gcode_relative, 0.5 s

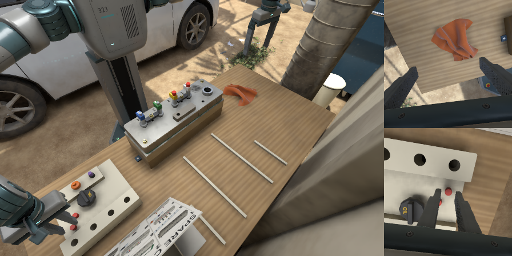R 576 -562 839, 0 0 -100, 1 -100 0, 29. L 544 447 1040, 0 0 -100, -18 -98 0, 128. Base. Camera 918 -356 1482, -43 43 -79, 70 72 1

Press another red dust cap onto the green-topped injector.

T1 G91 G1 X-2.3 Y0.2 Z-33.6 A0.0 B0.0 C-0.5 S28.7
